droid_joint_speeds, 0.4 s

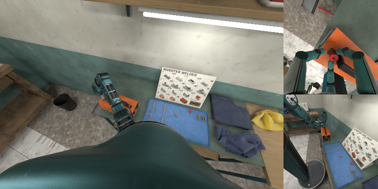R joints -42 34 82 28 -87 140, 435 382 149, 0 0 -100, -4 -100 0, 36, tips 0 -27 152, 23 13 152, -23 13 152. Torso joints 743. Base. Camera 98 13 804, 53 10 -84, 19 -98 0

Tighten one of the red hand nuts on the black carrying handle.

[0.03, 0.07, -0.13, 0.21, -0.20, -0.42, 0.85, 0.000, 0.015, -0.003, -0.018, -0.011, -0.006, 0.018, -0.011, -0.006, 0.000, 0.000, 0.000, 0.000]
